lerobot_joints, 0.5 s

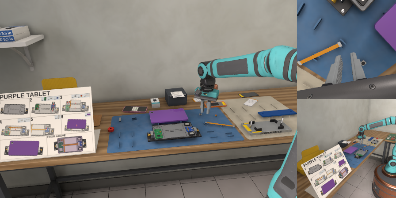R joints -11 -10 119 0 71 51, 525 94 68, 0 1 -100, 63 77 0, 19. Base. Camera -385 520 614, 89 -13 -43, -16 -99 -5
{"j1.pos": -11.3, "j2.pos": -10.1, "j3.pos": 119.4, "j4.pos": 0.4, "j5.pos": 70.7, "j6.pos": 50.5, "grip.pos": 17, "forward.pos": 0.0, "left.pos": 0.0, "turn_left.pos": 0.0}

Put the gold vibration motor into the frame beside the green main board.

{"j1.pos": -2.1, "j2.pos": -7.7, "j3.pos": 119.2, "j4.pos": 0.1, "j5.pos": 68.0, "j6.pos": 7.2, "grip.pos": 17, "forward.pos": -0.1, "left.pos": 0.1, "turn_left.pos": 0.0}
